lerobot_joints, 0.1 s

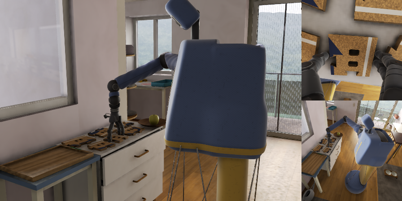R joints 99 66 -121 105 -67 -3 -134, 660 -524 23, 0 0 -100, -15 -99 1, 136, tips 0 -80 176, 15 79 178, -15 79 178. Torso joints 692. Base. Camera -104 1417 653, 25 -95 -18, -97 -25 -1
{"j1.pos": 99.0, "j2.pos": 65.7, "j3.pos": -121.3, "j4.pos": 104.7, "j5.pos": -67.0, "j6.pos": -2.7, "j7.pos": -133.6, "grip.pos": 89, "thumb_x.pos": 0.0, "thumb_y.pos": -80.1, "thumb_z.pos": 176.5, "index_x.pos": 15.2, "index_y.pos": 78.7, "index_z.pos": 178.3, "middle_x.pos": -15.2, "middle_y.pos": 78.7, "middle_z.pos": 178.3, "t1.pos": 691.6, "forward.pos": 0.0, "left.pos": 0.0, "turn_left.pos": 0.0}

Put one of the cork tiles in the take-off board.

{"j1.pos": 99.0, "j2.pos": 65.7, "j3.pos": -121.3, "j4.pos": 104.7, "j5.pos": -67.0, "j6.pos": -2.7, "j7.pos": -133.6, "grip.pos": 85, "thumb_x.pos": 0.0, "thumb_y.pos": -73.1, "thumb_z.pos": 176.5, "index_x.pos": 15.2, "index_y.pos": 74.7, "index_z.pos": 178.3, "middle_x.pos": -15.2, "middle_y.pos": 74.7, "middle_z.pos": 178.3, "t1.pos": 691.6, "forward.pos": 0.0, "left.pos": 0.1, "turn_left.pos": 0.0}
